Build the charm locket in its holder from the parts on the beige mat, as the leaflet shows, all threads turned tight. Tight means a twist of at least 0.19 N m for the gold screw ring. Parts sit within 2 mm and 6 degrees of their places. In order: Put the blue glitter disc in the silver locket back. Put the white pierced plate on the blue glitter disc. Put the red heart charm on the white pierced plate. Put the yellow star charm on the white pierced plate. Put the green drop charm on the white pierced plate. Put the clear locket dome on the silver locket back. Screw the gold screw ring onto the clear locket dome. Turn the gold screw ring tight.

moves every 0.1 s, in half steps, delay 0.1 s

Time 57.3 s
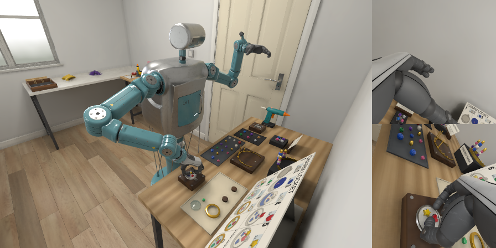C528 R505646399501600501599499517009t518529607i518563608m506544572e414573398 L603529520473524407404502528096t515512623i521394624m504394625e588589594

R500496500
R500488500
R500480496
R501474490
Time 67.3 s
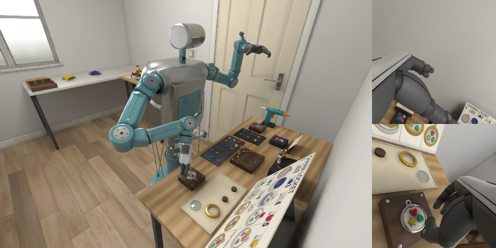C528 R498639396500600500483500401012t517528607i517566608m507544574e434592396 L603529520473524407404502528096t515512623i521394624m504394625e588589594

R521512407500506500500t498492501
R524522398498506500500t498494501
R523528405498506500500
R520528419t500498500
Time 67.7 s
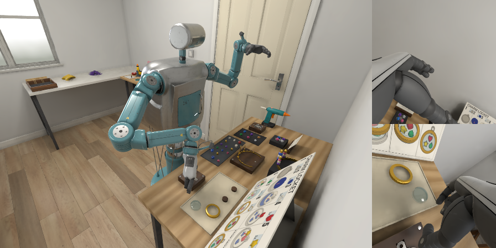C528 R502641380499600500479500402028t515518608i516578608m507544574e435589395 L603529520473524407404502528096t515512623i521394624m504394625e588589594

R514528436500504500500t501499500e518500496
R511526454
R507522471498502498500
R503514488
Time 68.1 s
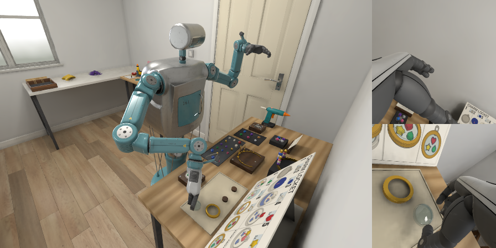C528 R506647365499600501476500403031t516515608i516579608m507544574e439590394 L603529520473524407404502528096t515512623i521394624m504394625e588589594

hold
R500502502500500500500
hold
hold
R502506500
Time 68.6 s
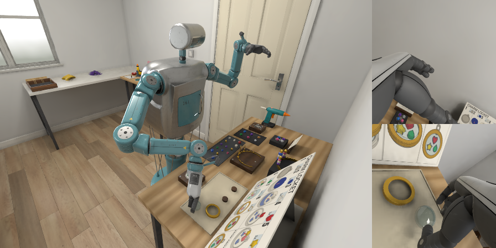C528 R506649364500600500476500403031t516515608i516579608m507544574e439591395 L603529520473524407404502528096t515512623i521394624m504394625e588588594

R502514502
R502518502
R500516500
R500512498
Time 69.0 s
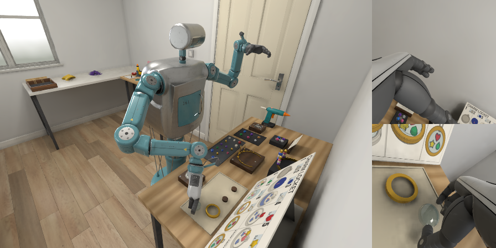C528 R506651365500600500476500403031t516515608i516579608m507544574e440592395 L603529520473524407404502528096t515512623i521394624m504394625e588589594

R500508500
hold
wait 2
Rt501504499i501495500
hold
